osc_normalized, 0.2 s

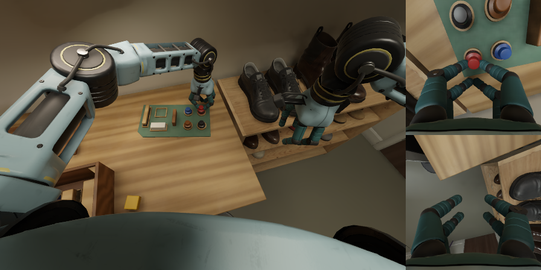R 354 -211 997, 0 0 -100, 100 0 0, 38, tips 18 -27 131, 19 27 131, -19 27 131, -19 -26 131. L 566 42 844, 0 0 -100, 17 99 0, 14, tips 19 16 130, 19 -15 131, -19 -7 128, -19 6 128. Base. Camera 121 4 1353, 50 4 -87, 8 -100 0

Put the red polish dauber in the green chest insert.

[0.000, 0.000, 0.000, 0.000, 0.000, 0.000, 0.33, 0.000, 0.000, 0.000, 0.000, 0.000, 0.000, 0.000, 0.000, 0.000, 0.000, 0.000, 0.000, 0.001, 0.000, -0.038, 0.000, 0.000, 0.000, 1.00, 0.000, 0.000, 0.000, 0.000, 0.000, 0.000, 0.000, 0.000, 0.000, 0.000, 0.000, 0.000, 0.000, 0.000, 0.000]
